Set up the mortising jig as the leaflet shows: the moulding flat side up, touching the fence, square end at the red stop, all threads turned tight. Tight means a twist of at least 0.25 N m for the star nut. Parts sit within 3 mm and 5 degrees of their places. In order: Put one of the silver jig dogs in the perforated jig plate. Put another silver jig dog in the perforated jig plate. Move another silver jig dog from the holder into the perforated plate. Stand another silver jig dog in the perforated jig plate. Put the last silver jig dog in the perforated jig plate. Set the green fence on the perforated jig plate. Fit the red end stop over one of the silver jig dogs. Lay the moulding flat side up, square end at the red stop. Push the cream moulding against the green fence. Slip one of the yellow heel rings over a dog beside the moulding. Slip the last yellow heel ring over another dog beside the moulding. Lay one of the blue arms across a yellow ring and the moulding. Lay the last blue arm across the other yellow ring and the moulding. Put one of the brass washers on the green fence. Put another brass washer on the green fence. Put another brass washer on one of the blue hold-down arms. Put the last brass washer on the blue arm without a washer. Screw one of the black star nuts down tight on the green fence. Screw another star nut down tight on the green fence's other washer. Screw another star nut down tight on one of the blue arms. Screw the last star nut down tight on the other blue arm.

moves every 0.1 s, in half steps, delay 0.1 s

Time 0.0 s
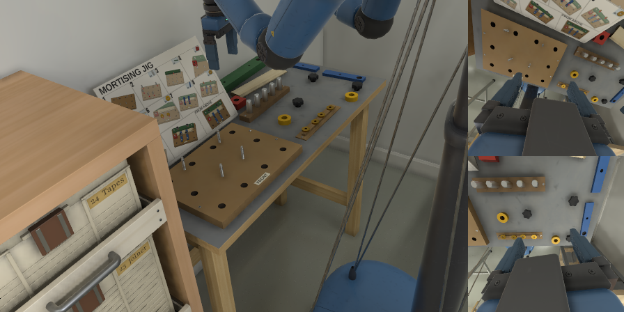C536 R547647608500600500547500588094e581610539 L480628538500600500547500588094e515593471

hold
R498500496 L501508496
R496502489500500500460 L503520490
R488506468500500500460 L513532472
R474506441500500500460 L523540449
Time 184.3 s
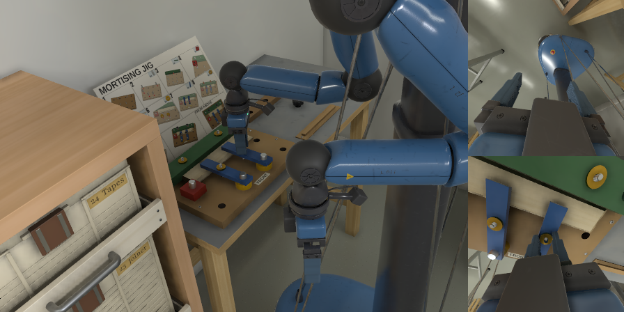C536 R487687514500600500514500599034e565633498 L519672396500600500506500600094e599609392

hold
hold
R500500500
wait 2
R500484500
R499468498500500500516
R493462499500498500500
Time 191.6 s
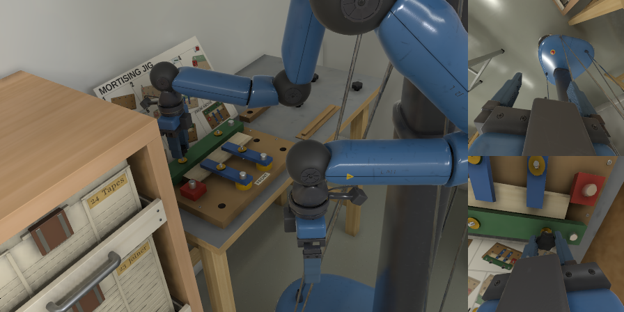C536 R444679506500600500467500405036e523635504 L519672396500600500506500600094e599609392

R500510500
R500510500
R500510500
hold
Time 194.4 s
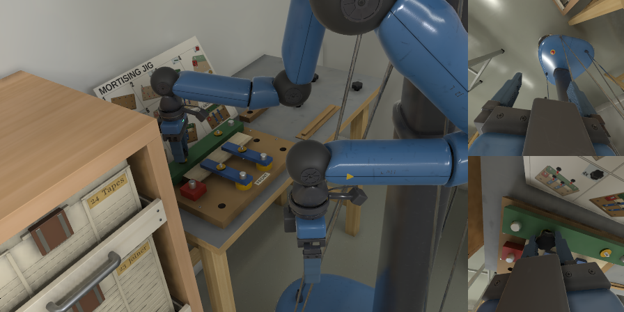C536 R444683506500600500517500599036e523635504 L519672396500600500506500600094e599609392

R500500500500600500500
R500502500500614500500
R500502500500616500500
R500502500500616500500
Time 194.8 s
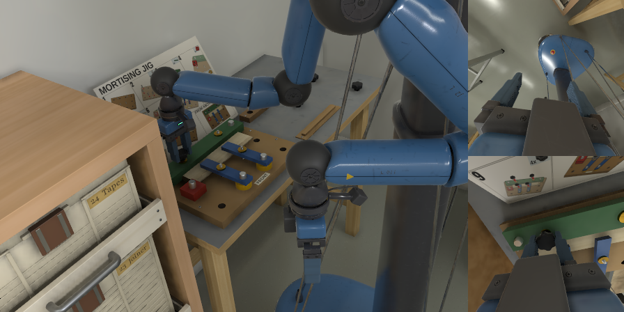C536 R444683506500600500575500566036e523635504 L519672396500600500506500600094e599609392

R500502500500616500500
R500502500502616499500
R500502500502616499500
R500502500500616500500
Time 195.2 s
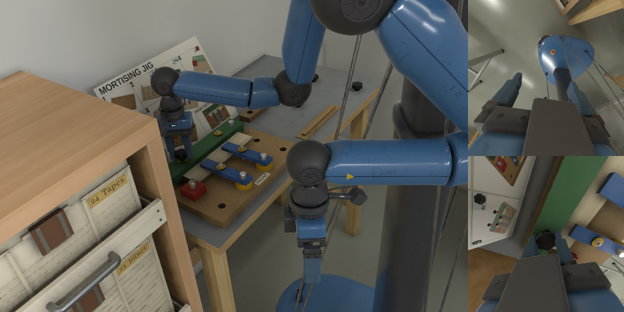C536 R444683506500600500599500485036e523635504 L519672396500600500506500600094e599609392

R500502500500616500500
R500502500500616500500
R500502500500608500510
R502502499500568500500
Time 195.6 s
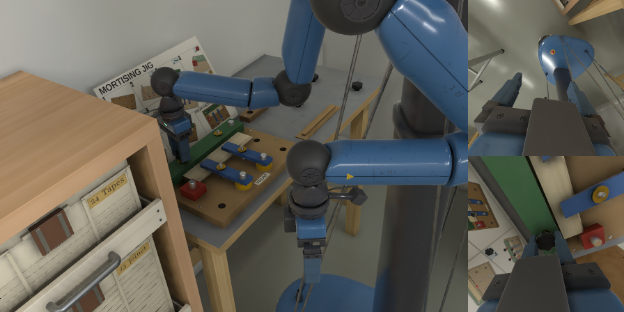C536 R444683506500600500551500414036e523635504 L519672396500600500506500600094e599609392

R502502499500524500500
R500500500
R498498501500492500500
R500498500500452500500
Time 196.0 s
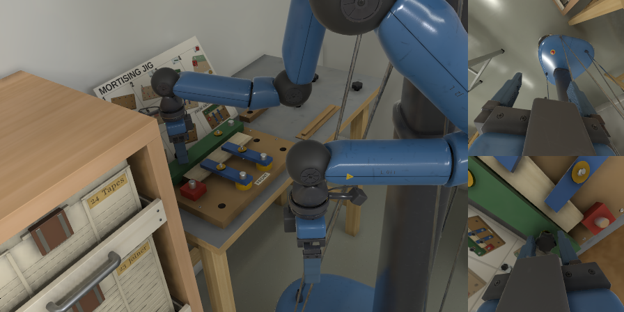C536 R444683506500600500523500403046e523635504 L519672396500600500506500600094e599609392

R500500500500408500500
R500500500500388500500
R500500500500386500500
R500498500500386500500
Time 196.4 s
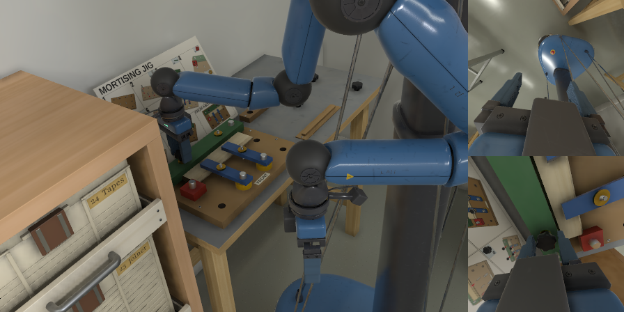C536 R444683506500600500572500431046e523635504 L519672396500600500506500600094e599609392

R500500500500384500500
R500500500500386500500
R500500500500386500500
R500498500500384500500
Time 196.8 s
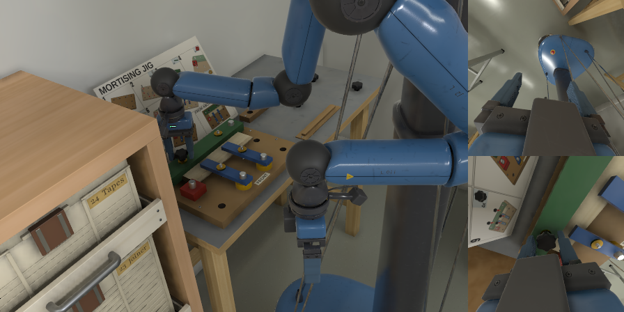C536 R444683506500600500600500510046e523635504 L519672396500600500506500600094e599609392

R500500500500384500500
R500500500500386500500
R500500500500386500500
R500500500500384500500
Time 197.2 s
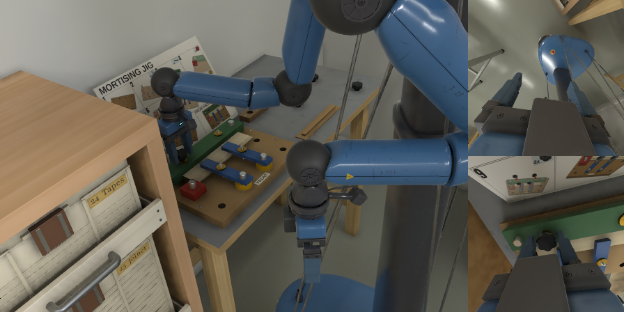C536 R444683506500600500556500583046e523635504 L519672396500600500506500600094e599609392

R500500500500384500500
R502500499500386500500
R500498500500386500500
R500498500500386500500
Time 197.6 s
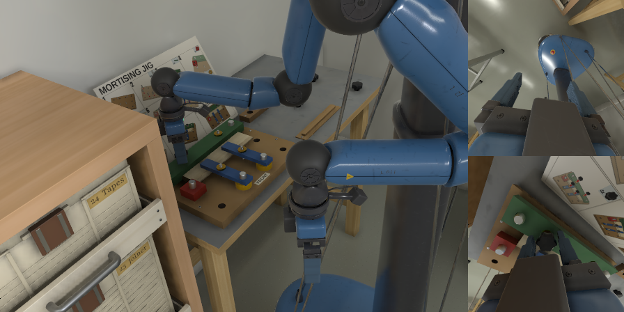C536 R444683506500600500473500596046e523635504 L519672396500600500506500600094e599609392

R500500500500386500500
R500500500502384499500
R500500500500384500500
R500500500500384500500
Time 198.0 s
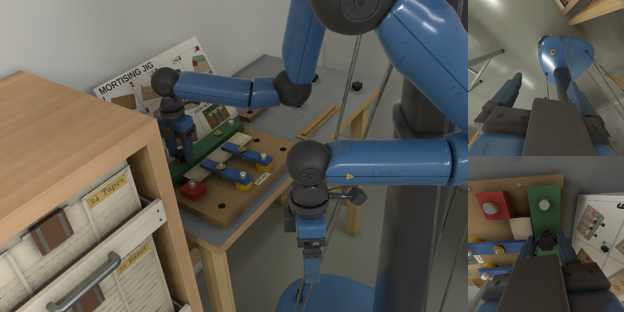C536 R444683506500600500409500542046e523635504 L519672396500600500506500600094e599609392

R500500500500386500500
R500500500500386500500
R500498500500386500500
R500498500500386500500
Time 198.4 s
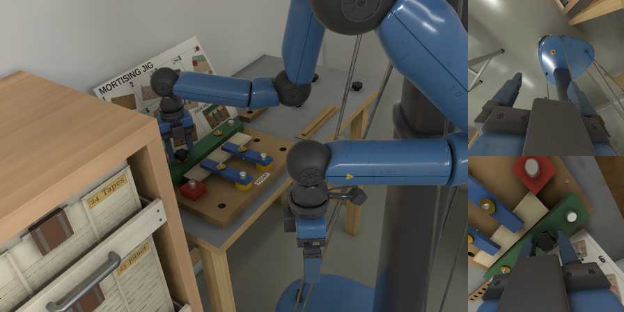C536 R444683506500600500410500457046e523635504 L519672396500600500506500600094e599609392

R500500500500392500481
R500500500500422500500
R500500500500456500500
R500500500500480500500
